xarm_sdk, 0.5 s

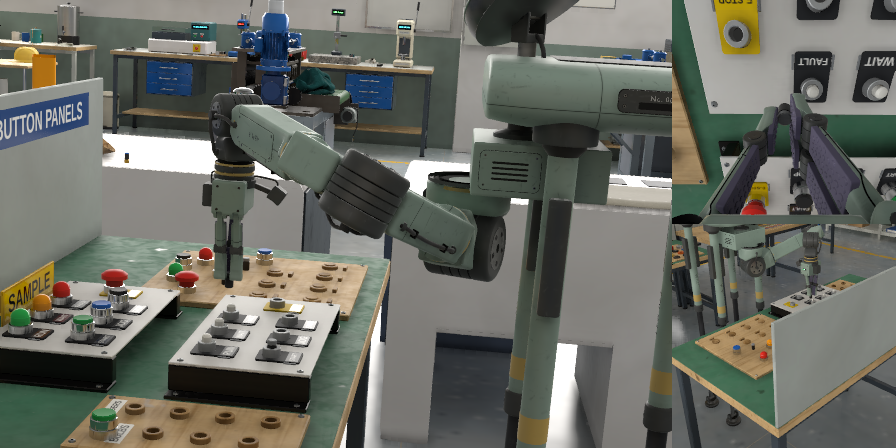R 597 37 112, 1 0 -100, 0 100 0, 11. Base. Camera 253 1642 532, 11 -97 -20, -99 -12 6
arm.set_servo_cartesian([597.0, 37.2, 112.1, -179.9, 0.6, -179.9])
arm.set_gripper_position(79)
base.move(0.0, 0.0, 0.0)

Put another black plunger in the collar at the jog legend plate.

arm.set_servo_cartesian([514.3, 125.8, 102.4, -179.9, 0.1, -179.9])
arm.set_gripper_position(2)
